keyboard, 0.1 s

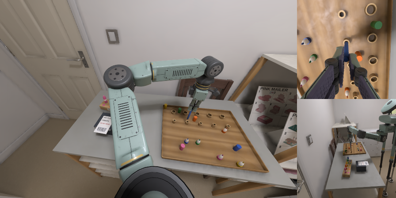R 252 419 388, 0 100 1, 29 -1 96, 8. Base. Camera 581, 0 67 74, 100 0 0

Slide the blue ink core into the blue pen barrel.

> a19 r10 w5 x1
